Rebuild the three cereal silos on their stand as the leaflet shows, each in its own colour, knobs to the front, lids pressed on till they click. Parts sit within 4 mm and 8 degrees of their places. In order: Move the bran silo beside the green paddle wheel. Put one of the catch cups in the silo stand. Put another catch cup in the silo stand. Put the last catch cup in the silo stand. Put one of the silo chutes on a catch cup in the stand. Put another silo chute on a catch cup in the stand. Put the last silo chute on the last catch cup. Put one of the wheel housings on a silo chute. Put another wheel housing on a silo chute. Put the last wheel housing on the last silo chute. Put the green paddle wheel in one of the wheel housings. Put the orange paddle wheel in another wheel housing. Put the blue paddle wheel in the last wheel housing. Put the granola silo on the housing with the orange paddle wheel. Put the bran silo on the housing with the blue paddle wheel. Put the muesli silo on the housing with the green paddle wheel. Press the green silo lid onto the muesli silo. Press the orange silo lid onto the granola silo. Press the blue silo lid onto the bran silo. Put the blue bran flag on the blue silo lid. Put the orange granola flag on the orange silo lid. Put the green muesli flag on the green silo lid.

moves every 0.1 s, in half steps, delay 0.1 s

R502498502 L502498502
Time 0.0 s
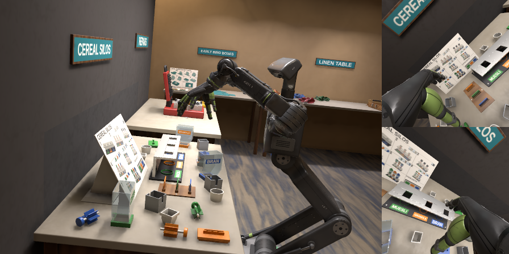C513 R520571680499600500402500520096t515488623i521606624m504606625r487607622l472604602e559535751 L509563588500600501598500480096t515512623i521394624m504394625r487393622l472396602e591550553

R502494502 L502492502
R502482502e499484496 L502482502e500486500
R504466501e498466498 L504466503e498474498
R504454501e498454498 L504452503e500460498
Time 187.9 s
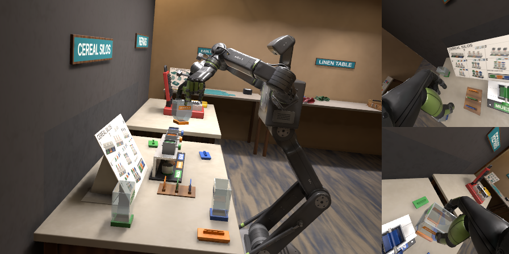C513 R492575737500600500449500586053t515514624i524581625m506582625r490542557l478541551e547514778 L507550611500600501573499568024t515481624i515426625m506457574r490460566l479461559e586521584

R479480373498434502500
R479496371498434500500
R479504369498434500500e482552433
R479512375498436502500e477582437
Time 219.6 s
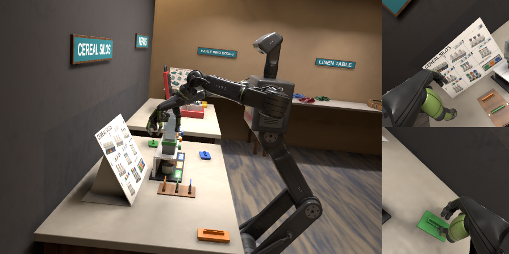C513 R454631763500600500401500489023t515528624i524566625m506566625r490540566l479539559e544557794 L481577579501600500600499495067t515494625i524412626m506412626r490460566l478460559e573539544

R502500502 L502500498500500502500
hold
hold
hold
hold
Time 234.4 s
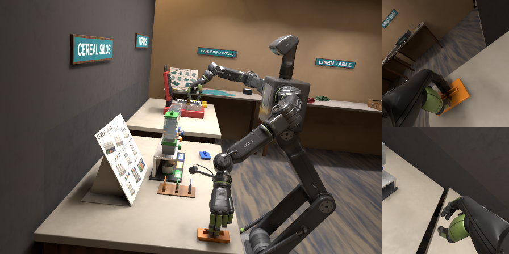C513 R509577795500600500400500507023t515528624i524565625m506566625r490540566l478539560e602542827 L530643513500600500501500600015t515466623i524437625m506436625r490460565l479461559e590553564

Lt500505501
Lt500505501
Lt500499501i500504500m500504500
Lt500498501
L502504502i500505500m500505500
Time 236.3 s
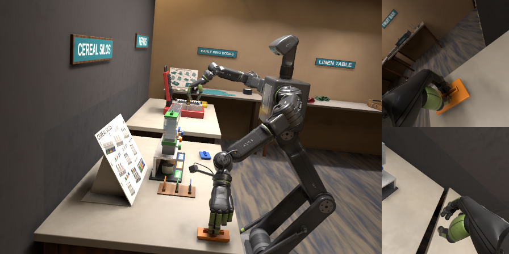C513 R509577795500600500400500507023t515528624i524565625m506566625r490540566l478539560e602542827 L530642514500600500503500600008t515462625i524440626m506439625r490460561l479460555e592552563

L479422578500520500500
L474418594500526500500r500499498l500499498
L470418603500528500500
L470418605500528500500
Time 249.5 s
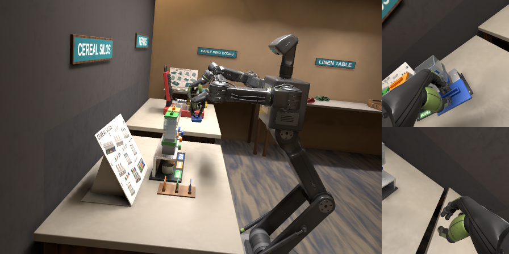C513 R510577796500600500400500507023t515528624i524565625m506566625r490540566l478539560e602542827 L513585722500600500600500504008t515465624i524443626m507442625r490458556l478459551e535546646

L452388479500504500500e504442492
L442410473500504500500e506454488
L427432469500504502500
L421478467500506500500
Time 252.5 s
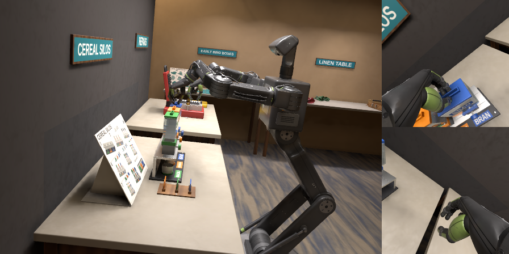C513 R510577796500600500400500507023t515528624i524565625m506566625r490540566l478539560e602542827 L485571712499600500600501493008t515465624i524443626m506443625r490457555l478458550e535539638

hold
hold
L502526498
L502530496
hold
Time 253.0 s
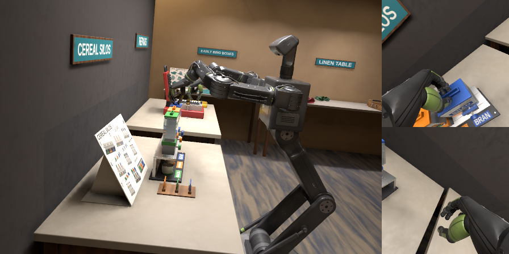C513 R510577796500600500400500507023t515528624i524565625m506566625r490540566l478539560e602542827 L485571712498600501600502493008t515465624i524443626m506443625r490457555l478458550e535539638

L502528496
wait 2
L502516498t501489497i499506498m500505498e500502502
L502504498500500500500t500499500i500501500m500501500e500494500
L502502498t500502500i500498500m500498500
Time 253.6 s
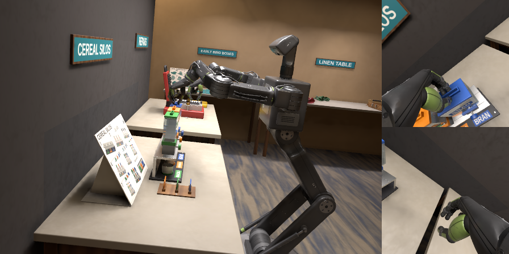C513 R510577796500600500400500507023t515528624i524565625m506566625r490540566l478539560e602542827 L485571712499600500600501493008t515466624i524443626m506442625r490457555l478458550e535539638

L502500498t500504500i500496500m500496500
L504490496t500506500i500491500m500493500r500501502l500501501
L504476492t500507500i500493500r500502506l501503503
L508452476t500503500r500501505l500502504
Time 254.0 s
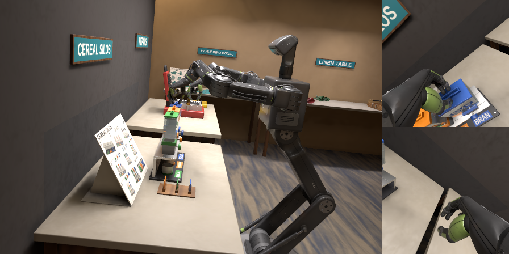C513 R509577796500600500400500507023t515528624i524565625m506566625r490540566l478539560e602542827 L485570712499600501600501493020t515471625i524436626m506437625r490458557l478458551e535538637

L513438452t500500499i499500500r500501503l501501506
L521446420500498500500t500499500r500501505l501501505
L528466391500498500500t500499500e516490406
L530484375500498500500m501500500r500499503l500500502e526502388
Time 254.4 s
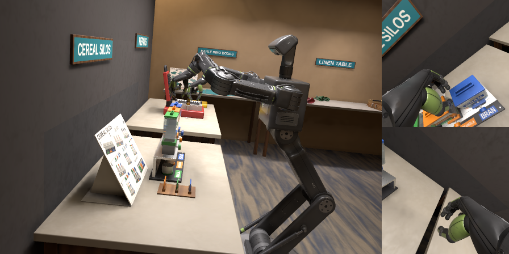C513 R510577796500600500400500508023t515528624i524565625m506566625r490540566l478539560e602542827 L488560699498600501600502494023t515472624i523434626m506435625r490460563l479461558e536534629

L532496369r500500502e534512387
L534502369r500500501l500500501e544516389
L534506369500498498500e554516393
L534508369e564520397
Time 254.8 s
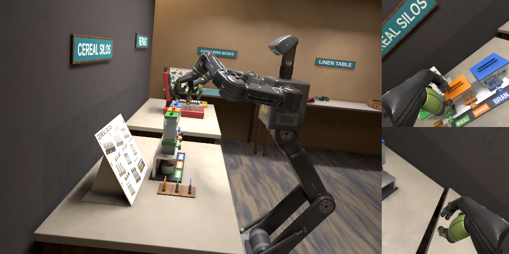C513 R509577796500600500400500507023t515528624i524565625m506566625r490540566l478539560e602542827 L494559671498600501600502495022t515472624i523435626m507435625r490460566l479461559e544536603

L534512369498498498500e574520401
L534520371e584522406
L532528373e592526414
L528548385e595528426
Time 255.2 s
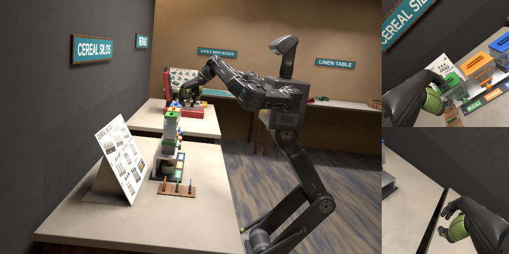C513 R510577796500600500400500507023t515528624i524565625m506566625r490540566l478539560e602542827 L501563643499600501600501496022t515472624i523435626m507435625r490460566l479461559e560540581

L524568400498498500500
L523592416
L519606430
L517614440
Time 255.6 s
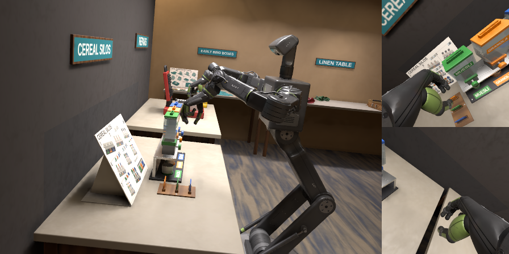C513 R510577795500600500400500507023t515528624i524565625m506566625r490540566l478539560e602542827 L506577625499600500600501497022t515472624i523435626m507435625r490460566l479461559e580547567

L517616442
L519616442
L517616442500498500500
L515612446
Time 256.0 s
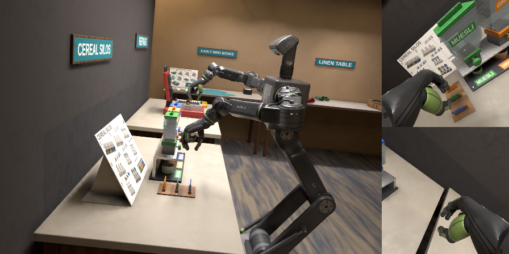C513 R510577796500600500400500507023t515528624i524565625m506566625r490540566l478539560e602542827 L509606610500600500600500497022t515472624i523435626m507435625r490460566l479461559e594551562

L515602452
L511576466
L508548480
L504522492498500500500
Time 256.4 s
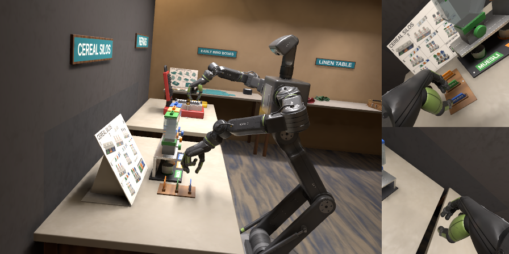C513 R509577795500600500400500507023t515528624i524565625m506566625r490540566l478539560e602542827 L511626601500600501600500498022t515472624i523435626m507435625r490460566l479461559e598553562

hold
L502498500500500500500
L502496500
hold
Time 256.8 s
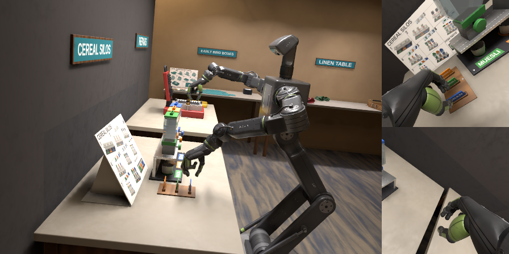C513 R509577796500600500400500507023t515528624i524565625m506566625r490540566l478539560e602542827 L512628600500600500600500498022t515472624i523435626m507435625r490460566l479461559e598554562

hold
hold
L502498502
L500498504
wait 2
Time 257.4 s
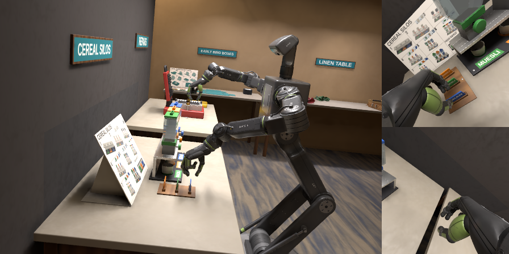C513 R510577795500600500400500507023t515528624i524565625m506566625r490540566l478539560e602542827 L511628601500600500600500498022t515472624i523435626m507435625r490460566l479461559e598554562

hold
L502512500t500499500i500502500m500501500
L502528502t501492498i500506498m499504498r500500499l500500499
L502540502t500498500i500503500m500501500r500500501l501500500
L502544500t500493498i500504499m500504499r500500499l500500499
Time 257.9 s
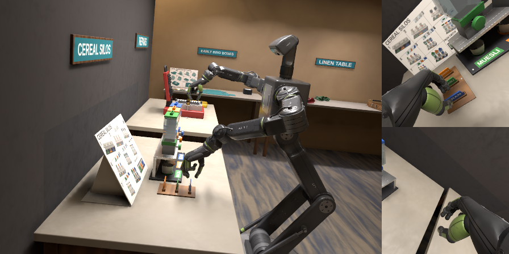C513 R510577796500600500400500507023t515528624i524565625m506566625r490540566l478539560e602542827 L511631601500600500600500498018t515470624i523437625m506436625r490460566l478461559e597555562

L504536502t499500501i500500501m500502501r500500501l500500501e486508504
L504522500t500497499i500502499m500502499r500500499l500499500
L500508500t500502501i500499500m500500501r500500501l500500501
L502502500t500496499i500503499m500503499r500500499l500500499
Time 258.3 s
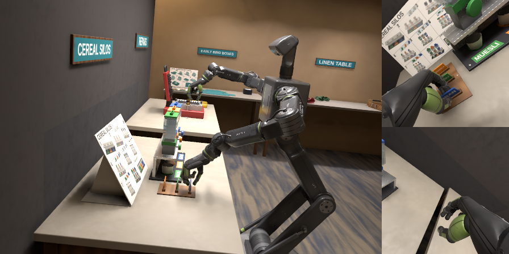C513 R509577795500600500400500507023t515528624i524565625m506566625r490540566l478539560e602543827 L511639601500600500600500498012t515466623i523440625m506439625r490460566l479461559e594557563

Lt500503501i500498501m500499501r500500501l501500500
Lt500496499i500502500m500502499r500500499l501500499
Lt500502501i500499501m500499501r500500501l500500501
Lt500498501i500504500m500504500
Li500504500
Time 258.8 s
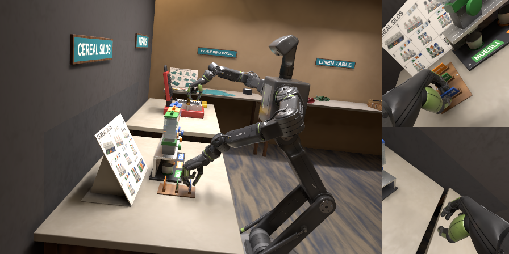C513 R509577796500600500400500507023t515528624i524565625m506566625r490540566l478539560e602543827 L511639601500600500600500498009t515464623i523441625m506441625r490460565l479461559e594557563

Lt500496500i500506500m500505500
Lt500495500i500505500m500504500
Li500505500m500505500
Lt500498499i500502499m500501499
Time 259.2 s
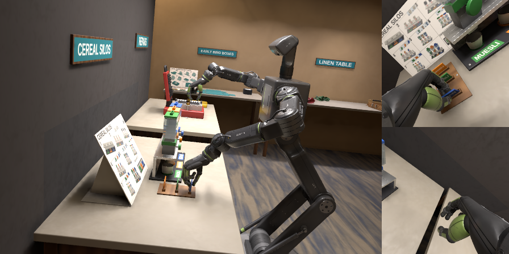C513 R509577795500600500400500507023t515528624i524565625m506566625r490540566l478539560e602543827 L511639601500600500600500498002t515463625i524446626m506445625r490460566l478461560e594557563

Lt501492497i499504498m500502498r500500498l501500498
Lt501486495i498506497m499504497r500500497l501500497
L502498500t501486494i498507497m499505497r500500497
L502488500t501486495i498508497m499506497r500500497l501500497
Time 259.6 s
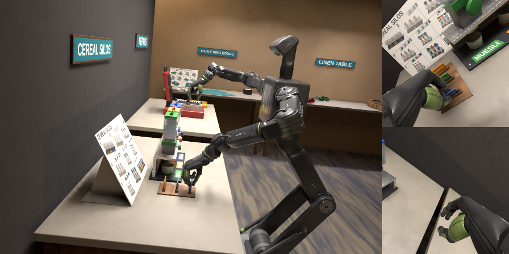C513 R509577795500600500400500507023t515528624i524565625m506566625r490540566l478539560e602543827 L511639601500600500600500498000t515461624i524446626m506446625r490460565l479461558e594557563

L504476504r500500497
L508458522t501487496m500506498r500500497l500500498
L515440544r500500497l500500498
L519426572
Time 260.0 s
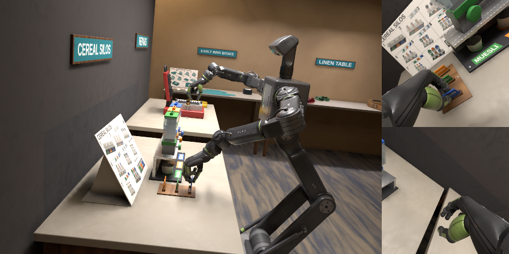C513 R509577795500600500400500507023t515528624i524565625m506566625r490540566l478539560e602543827 L512635603500600500600500498000t515461624i524447625m506446625r490460561l479461555e595556563

L522420594t502487495r500499497l500499498
L518416606
L512414610
L504414610502498500500r499499499l500499499
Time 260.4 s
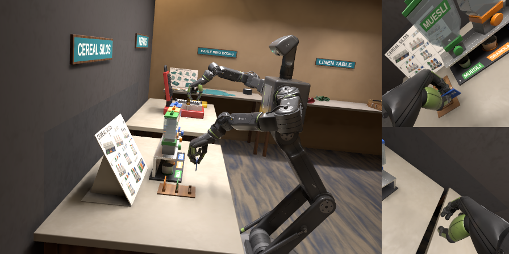C513 R510577796500600500400500507023t515528624i524565625m506566625r490540566l478539560e602543827 L516618622500600500600500498000t515461624i524447625m506446625r490460558l479460553e591555564

L496416608e401504548
L488416608e389492562
L482416608r500499499l500499499e385482576
L478418608500500498500
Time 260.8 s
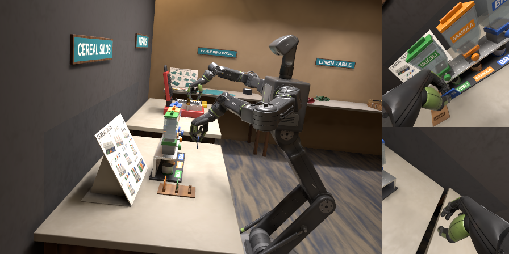C513 R509577796500600500400500507023t515528624i524565625m506566625r490540566l478539560e602542827 L515599645499600500600501498000t515461624i524447625m506446625r490459557l478459552e570556573

L476416608
L472416607
L468418605502502500500
L460420603
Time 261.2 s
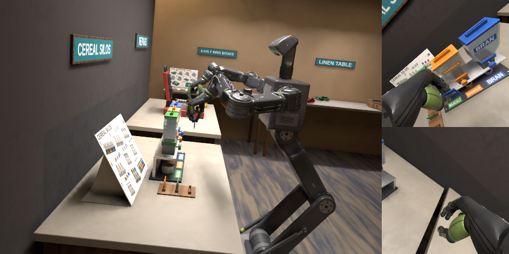C513 R509577796500600500400500507023t515528624i524565625m506566625r490540566l478539560e602543827 L510581669500600499600500498000t515461624i524447625m506446625r490458556l478458551e548550594

L454422601
L448426599e464444611
L442432597
L438452591
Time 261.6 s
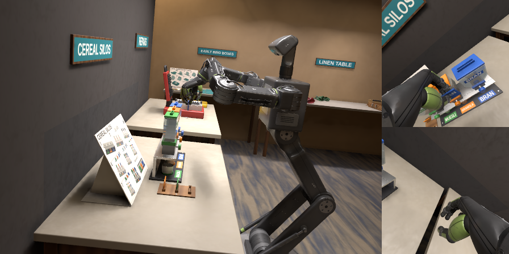C513 R509577796500600500400500508023t515528624i524565625m506566625r490540566l478539560e602542827 L499565692501600500600499498000t515461624i524447625m506446625r490458556l478458551e537539618

L439478581
L453500559
L471510535
L486510512
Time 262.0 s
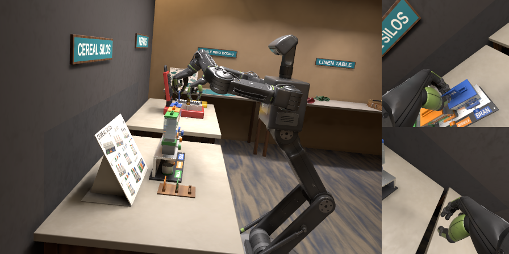C513 R509577796500600500400500508023t515528624i524565625m506566625r490540566l478539560e602542827 L487558711501600500600499498000t515461624i524447625m506446625r490458556l478458551e535534639

hold
hold
hold
hold
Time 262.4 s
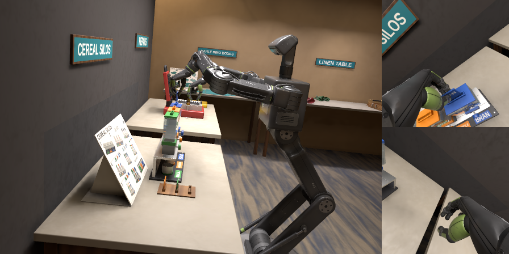C513 R510577796500600500400500507023t515528624i524565625m506566625r490540566l478539560e602542827 L485560712500600500600500498000t515461624i524447625m506446625r490458556l478458551e535535641

hold
hold
L502498496t502488496m499507496r500499499
hold
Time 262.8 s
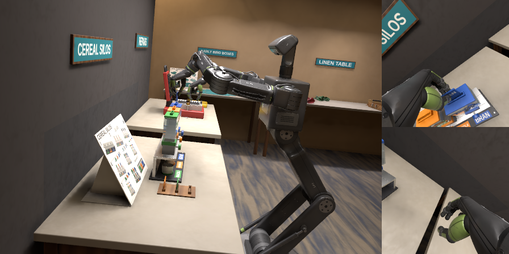C513 R509577796500600500400500507023t515528624i524565625m506566625r490540566l478539560e602542827 L485560712500600500600500498000t515461624i524447625m506446625r490458556l478458551e535535641

hold
hold
L502504498500502502500
L502510500498504504500
